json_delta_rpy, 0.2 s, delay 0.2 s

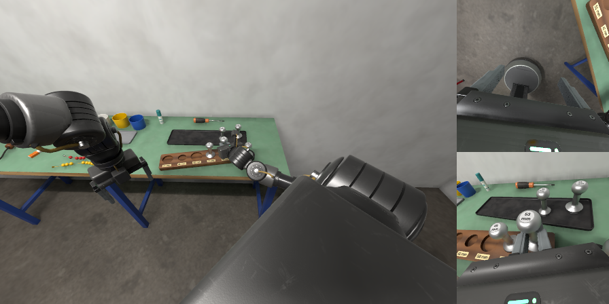R 575 -465 83, 85 -32 -42, -35 -94 0, 17. L 526 -35 209, 0 0 -100, 0 -100 0, 110. Camera 109 -56 661, 51 -48 -71, -69 -73 0

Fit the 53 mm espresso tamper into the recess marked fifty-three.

{"right": {"position": {"x": -0.5, "y": -0.6, "z": -2.4}, "grip": 0.00}, "left": {"position": {"x": 0.0, "y": -0.1, "z": 0.0}}}
